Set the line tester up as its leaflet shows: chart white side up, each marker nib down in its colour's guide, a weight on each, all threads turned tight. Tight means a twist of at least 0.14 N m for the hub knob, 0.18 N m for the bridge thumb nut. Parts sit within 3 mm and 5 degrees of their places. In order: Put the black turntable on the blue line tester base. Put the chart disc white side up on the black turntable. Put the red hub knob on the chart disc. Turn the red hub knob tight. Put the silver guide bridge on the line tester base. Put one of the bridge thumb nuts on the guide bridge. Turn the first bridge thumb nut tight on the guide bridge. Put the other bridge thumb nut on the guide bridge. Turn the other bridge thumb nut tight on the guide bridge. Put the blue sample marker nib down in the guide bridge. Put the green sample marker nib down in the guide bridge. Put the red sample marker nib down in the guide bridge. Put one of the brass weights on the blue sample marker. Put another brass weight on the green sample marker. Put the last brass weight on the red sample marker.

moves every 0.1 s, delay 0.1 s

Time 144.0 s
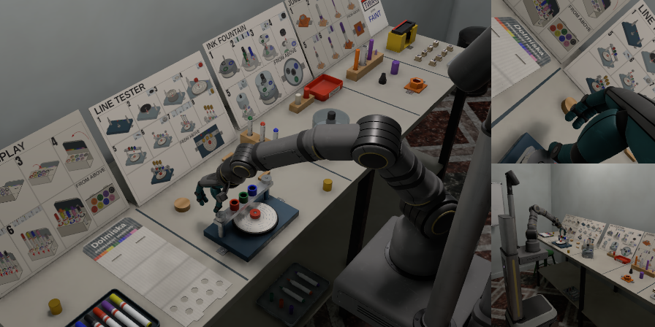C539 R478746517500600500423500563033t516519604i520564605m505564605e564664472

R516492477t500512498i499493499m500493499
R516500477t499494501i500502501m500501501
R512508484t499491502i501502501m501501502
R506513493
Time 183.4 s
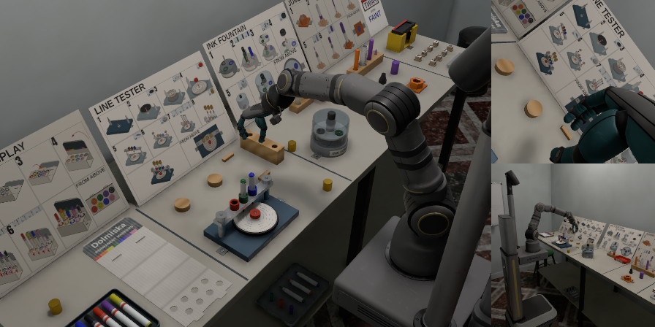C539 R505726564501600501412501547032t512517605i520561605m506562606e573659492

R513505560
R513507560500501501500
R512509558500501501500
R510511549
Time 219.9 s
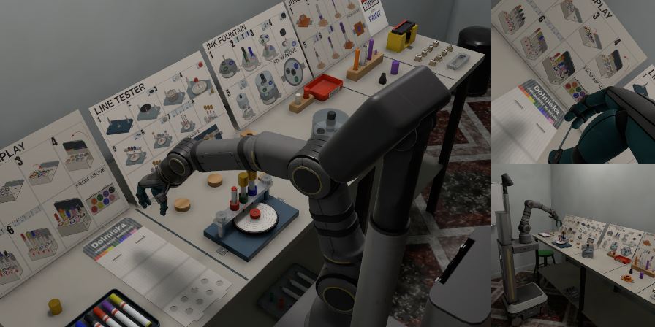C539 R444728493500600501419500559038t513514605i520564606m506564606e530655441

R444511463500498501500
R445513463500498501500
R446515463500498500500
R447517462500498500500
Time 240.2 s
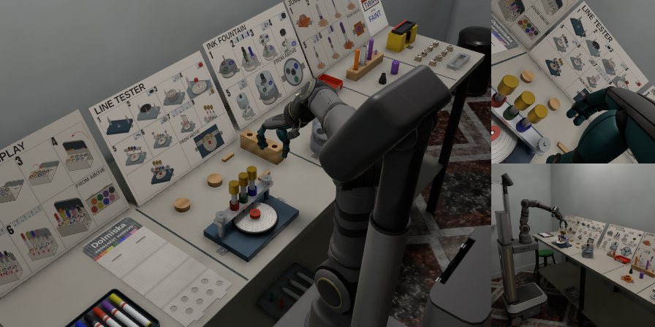C539 R518714531500600500422500563049t512508605i520571605m506570605e548652441

done
